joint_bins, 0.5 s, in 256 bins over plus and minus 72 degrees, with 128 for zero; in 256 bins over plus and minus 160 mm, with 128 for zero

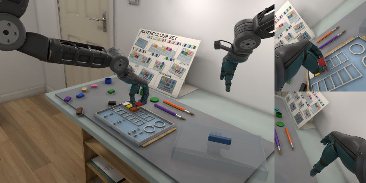R joints 3 84 -66 130 -14 -42 91, 286 -309 179, -1 0 -100, 99 14 -1, 96, tips 15 -12 123, 21 106 124, 4 106 125, -13 107 122. L joints -28 13 -40 105 -22 -41 22, 235 13 61, -1 2 -100, -88 48 1, 27, tips 15 -25 124, 24 -67 126, 7 -68 125, -10 -42 56. Torso joints 556. Base. Camera -618 -257 507, 87 28 -41, 32 -95 3

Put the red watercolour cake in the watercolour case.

128 128 128 128 128 128 128 255 128 128 128 128 128 128 128 128 128 128 128 128 126 126 128 125 124 131 130 34 128 128 128 128 128 128 128 128 128 128 128 128 128 128 128 128
